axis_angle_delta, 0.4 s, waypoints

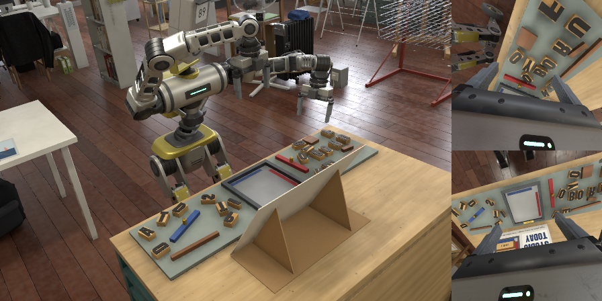R 402 36 367, 0 0 -100, 0 100 0, 110. L 388 342 151, 0 -22 -98, 96 28 -6, 110. Base. Camera 1405 -774 904, -71 48 -51, 60 79 -10

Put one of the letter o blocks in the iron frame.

right position: 0.0 0.0 0.0
left position: 3.4 -7.2 -3.4; rotation: 0.22 -0.10 -0.97 27.4
base: 0.0 0.0 0.0
